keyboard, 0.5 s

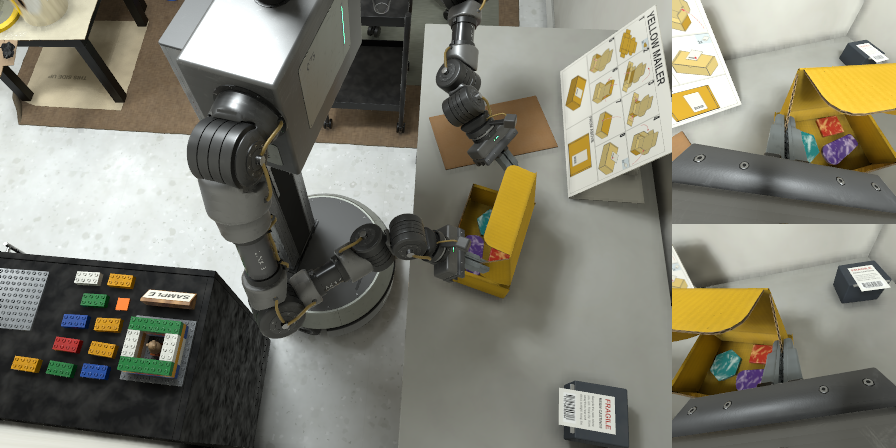R 243 1128 391, 81 57 -13, -10 -7 -99, 2. L 347 1127 624, 63 58 -53, -68 7 -73, 2. Base. Camera 2101, -7 91 41, 100 7 0

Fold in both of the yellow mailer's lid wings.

R> a13 f17 w21 i1 e17 l11 x2 L> a24 f16 s5 k9 q16 l6 x2
